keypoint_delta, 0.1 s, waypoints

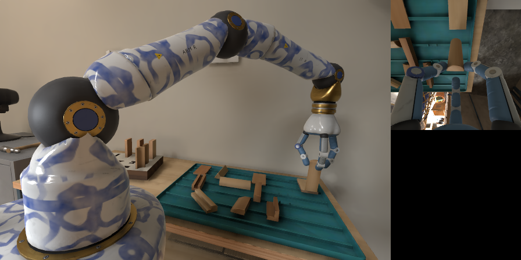R 366 175 555, 0 100 -1, 64 -1 -77, 33, tips 0 -27 146, 22 13 146, -18 11 145. Base. Camera 314, 0 15 99, 100 -3 0

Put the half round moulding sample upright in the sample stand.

R446473546507499488497499518t500504499i497497499m501499500 B500499499
